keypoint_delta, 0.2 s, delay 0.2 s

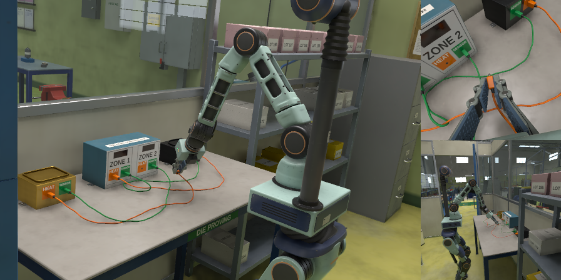R -62 616 1755, -27 75 61, 91 -1 41, 13. Base. Camera 1515, 3 27 96, 99 -11 0

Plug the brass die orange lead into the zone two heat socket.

R460501507477500476447500475 B500500500
